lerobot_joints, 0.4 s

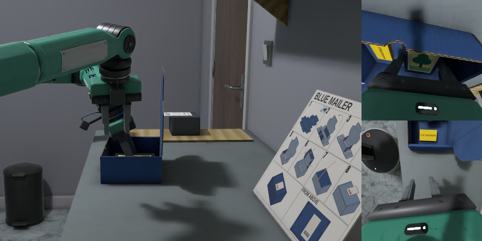R joints 99 52 -87 104 -74 87 -45, 569 -220 1035, 1 25 -97, 99 14 5, 36. L joints 88 26 -94 106 63 -81 79, 610 44 894, 40 -2 -92, 5 100 0, 90. Torso joints 574. Base. Camera 595 -1290 1255, 11 98 -19, 99 -11 2
{"right_j1.pos": 99.4, "right_j2.pos": 51.9, "right_j3.pos": -86.5, "right_j4.pos": 104.4, "right_j5.pos": -73.6, "right_j6.pos": 86.8, "right_j7.pos": -44.5, "right_grip.pos": 32, "left_j1.pos": 87.6, "left_j2.pos": 26.2, "left_j3.pos": -94.2, "left_j4.pos": 105.6, "left_j5.pos": 63.2, "left_j6.pos": -80.6, "left_j7.pos": 79.4, "left_grip.pos": 82, "t1.pos": 573.8, "forward.pos": 0.0, "left.pos": 0.0, "turn_left.pos": 0.0}

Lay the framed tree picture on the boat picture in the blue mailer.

{"right_j1.pos": 99.4, "right_j2.pos": 51.9, "right_j3.pos": -86.5, "right_j4.pos": 104.4, "right_j5.pos": -73.5, "right_j6.pos": 86.8, "right_j7.pos": -44.5, "right_grip.pos": 32, "left_j1.pos": 87.6, "left_j2.pos": 26.2, "left_j3.pos": -94.3, "left_j4.pos": 105.7, "left_j5.pos": 63.1, "left_j6.pos": -80.6, "left_j7.pos": 79.5, "left_grip.pos": 92, "t1.pos": 573.7, "forward.pos": -0.1, "left.pos": 0.0, "turn_left.pos": 0.0}
